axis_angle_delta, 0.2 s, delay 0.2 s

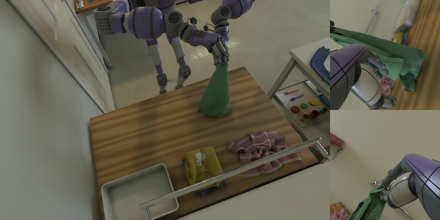R 685 42 364, 58 34 -74, 64 37 67, 0, tips 16 48 121, 22 59 126, 3 54 125, -13 50 122. L 577 123 193, 47 15 -87, -71 65 -27, 45, tips 15 -17 124, 21 -77 126, 4 -77 125, -13 -77 122. Base. Camera 1103 -258 872, -50 6 -86, 31 94 -11

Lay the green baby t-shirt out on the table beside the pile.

right position: 0.0 0.0 0.0; thumb: 0.3 2.1 -1.1; index: -0.2 -2.3 -1.0; middle: 0.2 -0.8 -0.4; ring: 0.0 0.0 0.0
left position: -0.9 -3.4 0.0; rotation: 1.00 -0.09 -0.05 13.9; gripper: 4.6; thumb: 0.0 0.0 0.0; index: 0.0 0.0 0.0; middle: 0.0 0.0 0.0
